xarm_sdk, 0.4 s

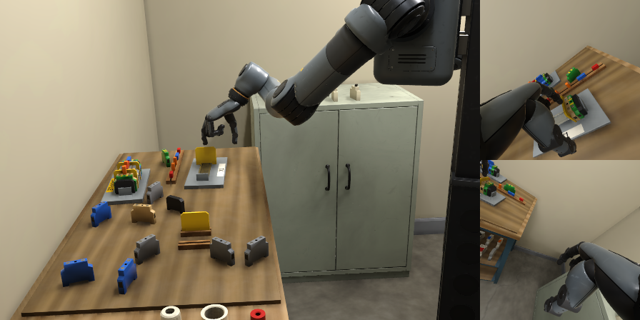R 418 -481 171, 0 -1 -100, 100 0 0, 47, tips 16 3 123, 27 89 125, 6 44 75, -13 40 67. L 605 -42 102, 0 2 -100, -87 -49 -1, 50, tips 17 -1 124, 28 -91 125, 6 -44 74, -13 -41 66. Base. Camera -36 1286 546, 38 -87 -33, -92 -38 -5
right.set_servo_cartesian([418.2, -481.0, 171.2, 179.8, 0.7, 90.3])
right.set_gripper_position(416)
right.move_thumb(16.4, 2.9, 123.4)
right.move_index(27.4, 89.1, 125.1)
right.move_middle(5.6, 43.6, 75.2)
right.move_ring(-13.1, 39.9, 66.9)
left.set_servo_cartesian([604.8, -41.9, 102.2, -179.3, 0.8, -61.0])
left.set_gripper_position(442)
left.move_thumb(16.5, -1.3, 123.6)
left.move_index(27.6, -91.3, 125.0)
left.move_middle(5.6, -44.2, 74.5)
left.move_ring(-13.1, -40.6, 66.4)
base.move(0.0, 0.0, 0.0)

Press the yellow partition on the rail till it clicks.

right.set_servo_cartesian([418.5, -480.9, 171.1, 179.8, 0.7, 90.3])
right.set_gripper_position(413)
right.move_thumb(16.3, 3.3, 123.5)
right.move_index(27.5, 88.9, 125.1)
right.move_middle(5.6, 43.6, 75.3)
right.move_ring(-13.3, 39.9, 67.1)
left.set_servo_cartesian([603.0, -41.6, 89.6, -179.4, 0.8, -61.0])
left.set_gripper_position(441)
left.move_thumb(16.6, -1.2, 123.6)
left.move_index(28.0, -91.5, 125.0)
left.move_middle(5.6, -44.2, 74.6)
left.move_ring(-13.4, -40.7, 66.0)
